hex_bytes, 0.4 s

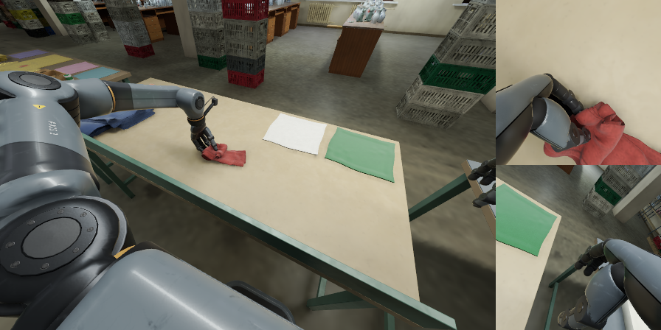R 529 314 210, 0 100 0, 69 0 72, 70, tips 17 4 123, 27 90 125, 6 90 124, -16 90 121. L -155 490 539, 51 80 -31, 67 -60 -44, 13, tips 17 -29 124, 25 -59 125, 6 -59 125, -14 -58 121. Base. Head 24 48. Camera 1314, 0 74 67, 100 0 0

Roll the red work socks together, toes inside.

8008008008008008004558008008008008008008008008008008008007FE81980683B7F87FCFFF7FF8327FF7F483F80780083C80380784C802800800800800800
